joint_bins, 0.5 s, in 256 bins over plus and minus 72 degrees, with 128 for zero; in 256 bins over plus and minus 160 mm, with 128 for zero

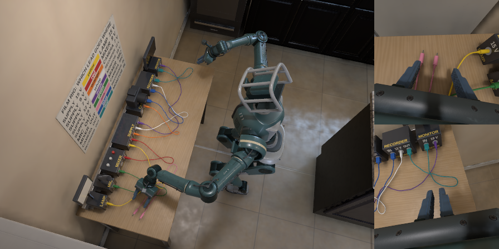R joints 113 82 -92 128 -102 79 47, 443 -333 982, 61 0 -79, -1 -100 0, 12. L joints 105 63 -118 79 -127 76 96, 544 586 859, 25 67 -70, 94 -34 1, 65. Torso joints 267. Base. Camera 239 851 2429, 10 -44 -89, -97 -25 2

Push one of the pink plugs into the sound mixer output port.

128 128 128 128 128 128 128 28 118 125 128 113 129 112 124 63 128 128 128 128
